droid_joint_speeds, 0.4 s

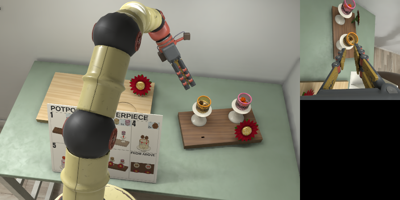R joints 11 34 19 76 -39 74 -98, 606 -276 238, -35 -55 -76, -86 -13 49, 23. Torso joints 255. Base. Camera -149 -169 1135, 59 3 -81, 8 -100 2

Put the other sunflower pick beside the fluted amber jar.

[-0.32, 0.20, -0.07, -0.23, 0.15, 0.26, 0.23, 0.83, 0.000, 0.000, 0.000, 0.000]
